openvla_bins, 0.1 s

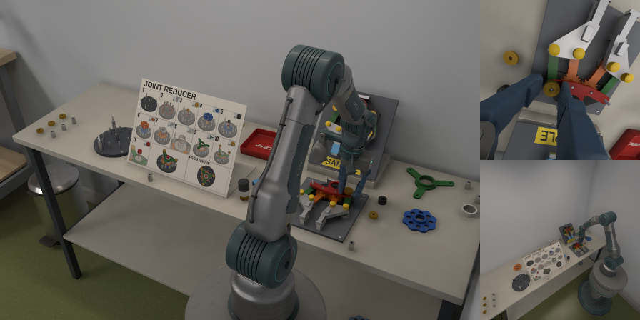R 315 87 1553, -3 78 62, -89 -31 34, 32. Base. Camera 1911, -5 -81 -59

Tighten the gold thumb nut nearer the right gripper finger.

128 130 126 125 95 104 89 128 128 128
